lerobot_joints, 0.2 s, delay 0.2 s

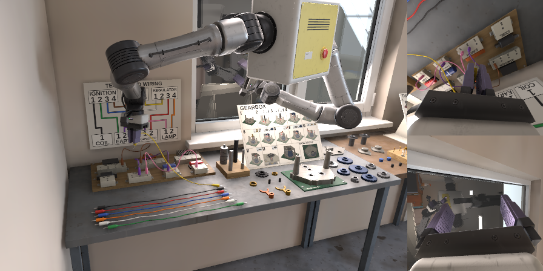R joints -33 6 -35 139 34 18 6, 283 -63 1185, 85 20 48, -52 38 76, 94. L joints 62 69 -96 106 66 -69 -22, 402 422 947, -4 11 -99, 92 40 0, 9. Torso joints 502. Base. Camera -616 1082 1411, 65 -67 -35, -71 -70 3
{"right_j1.pos": -33.1, "right_j2.pos": 6.0, "right_j3.pos": -34.8, "right_j4.pos": 139.0, "right_j5.pos": 34.2, "right_j6.pos": 17.9, "right_j7.pos": 5.8, "right_grip.pos": 100, "left_j1.pos": 61.8, "left_j2.pos": 69.0, "left_j3.pos": -96.2, "left_j4.pos": 106.0, "left_j5.pos": 66.3, "left_j6.pos": -68.5, "left_j7.pos": -22.1, "left_grip.pos": 10, "t1.pos": 502.1, "forward.pos": 0.0, "left.pos": 0.0, "turn_left.pos": 0.0}

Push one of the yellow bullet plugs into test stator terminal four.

{"right_j1.pos": -33.1, "right_j2.pos": 6.0, "right_j3.pos": -34.8, "right_j4.pos": 139.1, "right_j5.pos": 34.2, "right_j6.pos": 17.8, "right_j7.pos": 5.7, "right_grip.pos": 100, "left_j1.pos": 58.5, "left_j2.pos": 67.3, "left_j3.pos": -93.7, "left_j4.pos": 111.8, "left_j5.pos": 63.8, "left_j6.pos": -53.4, "left_j7.pos": 3.5, "left_grip.pos": 0, "t1.pos": 501.8, "forward.pos": 0.1, "left.pos": -0.1, "turn_left.pos": 0.0}
